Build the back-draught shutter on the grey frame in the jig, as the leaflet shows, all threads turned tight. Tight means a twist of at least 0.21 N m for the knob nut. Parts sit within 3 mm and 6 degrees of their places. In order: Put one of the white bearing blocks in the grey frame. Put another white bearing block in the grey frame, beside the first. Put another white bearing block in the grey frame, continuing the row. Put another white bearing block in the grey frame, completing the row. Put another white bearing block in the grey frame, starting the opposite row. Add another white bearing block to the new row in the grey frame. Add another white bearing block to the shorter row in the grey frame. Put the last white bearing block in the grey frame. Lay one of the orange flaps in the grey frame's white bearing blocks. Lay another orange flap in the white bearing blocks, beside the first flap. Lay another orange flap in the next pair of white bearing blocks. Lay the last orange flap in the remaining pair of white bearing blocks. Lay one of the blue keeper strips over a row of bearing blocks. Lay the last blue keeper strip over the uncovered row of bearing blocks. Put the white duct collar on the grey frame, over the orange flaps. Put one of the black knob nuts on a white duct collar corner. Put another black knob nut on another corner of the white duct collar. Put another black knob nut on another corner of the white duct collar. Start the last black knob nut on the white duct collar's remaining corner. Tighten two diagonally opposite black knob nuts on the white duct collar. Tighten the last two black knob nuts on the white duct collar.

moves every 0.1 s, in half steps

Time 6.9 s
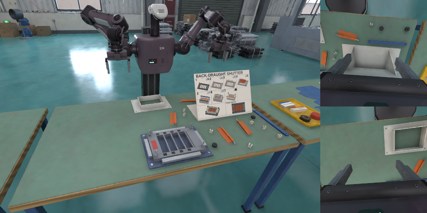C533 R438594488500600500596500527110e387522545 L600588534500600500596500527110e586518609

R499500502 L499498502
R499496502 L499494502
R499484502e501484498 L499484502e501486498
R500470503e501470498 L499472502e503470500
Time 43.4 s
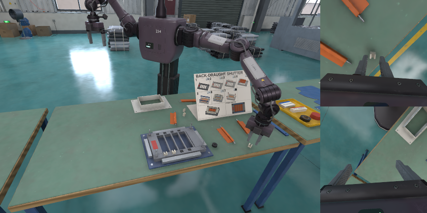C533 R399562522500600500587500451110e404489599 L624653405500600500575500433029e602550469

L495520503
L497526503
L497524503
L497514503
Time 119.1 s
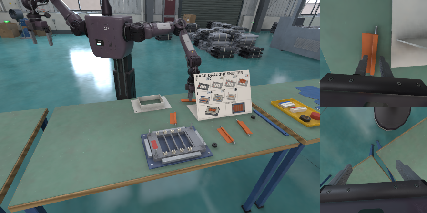C533 R319562512500600500597500475110e304489587 L558658520500600500509500400029e532538569

L497524500
L497514503500500500500
hold
hold
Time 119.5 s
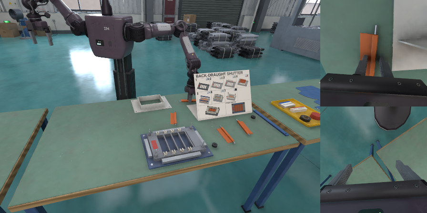C533 R319562512500600500597500475110e304489587 L558661520500600500510500400029e533540568

hold
L499498502500500500471
hold
hold
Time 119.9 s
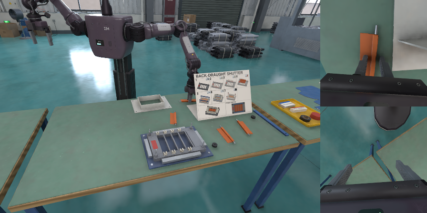C533 R319562512500600500597500475110e304489587 L558661520500600501510501400029e533540568

hold
hold
hold
hold
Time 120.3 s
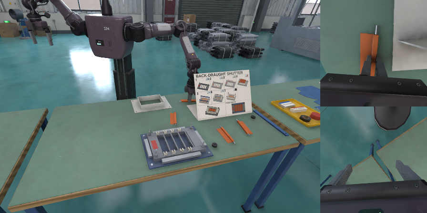C533 R319562512500600500597500475110e304489587 L558661520500600501510501400011e533540568

L491488498
L481476491
L456466481500504500500
L431462470500508500500
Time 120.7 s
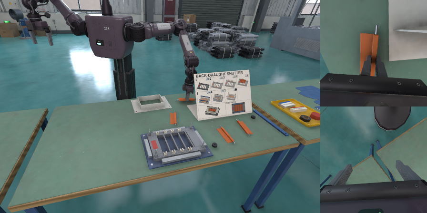C533 R319562512500600500597500475110e304489587 L551656516500600500507500400011e532538569

L419462462500510500500
L415464458500512500500e501500498
L413468457500514500500e505506488
L413470457499516502500e507508480
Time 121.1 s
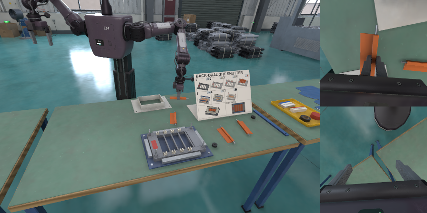C533 R319562512500600500597500475110e304489587 L532648507501600500498500400011e533537569

L413470457499520502500
L412470455500522500500
L412472455502524501500
L414472452500526500500
